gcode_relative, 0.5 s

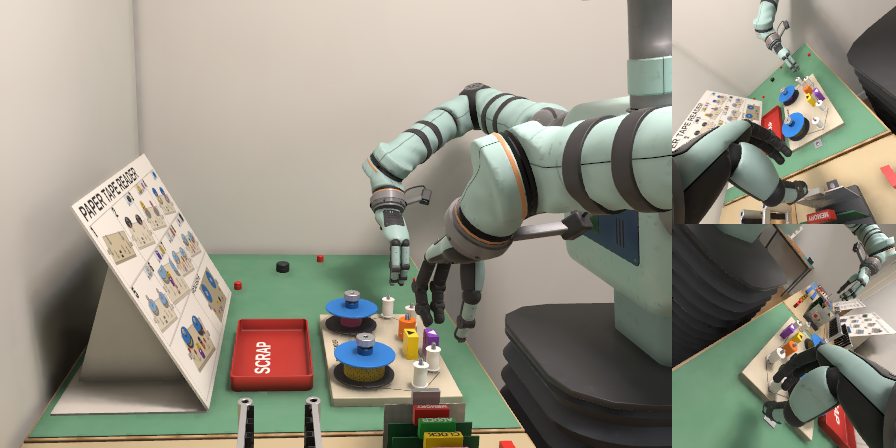R 327 -267 75, 2 2 -100, 2 100 2, 23, tips 13 21 104, 20 57 105, 5 58 105. L 352 171 173, 0 0 -100, -35 94 0, 33, tips 13 -17 104, 18 -62 105, 3 -62 105. Base. Camera 530 802 438, -9 -97 -25, -100 8 3

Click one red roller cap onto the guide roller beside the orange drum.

T1 G91 G1 X-42.3 Y-94.7 Z-7.4 A-0.7 B0.2 C36.9 S22.7
